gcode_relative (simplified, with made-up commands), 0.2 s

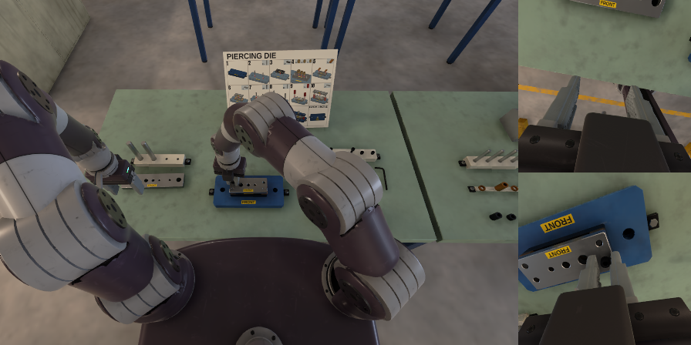R 411 86 941, -1 0 -100, 15 99 0, 18. L 328 377 1054, -1 0 -100, 0 -100 0, 63. Base. Head -1 61. Camera 8 2 1726, 48 -1 -88, -1 -100 0

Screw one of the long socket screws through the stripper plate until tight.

T1 G91 G1 X-0.4 Y-0.1 Z0.0 A-0.1 B-0.4 C13.3 S0.0
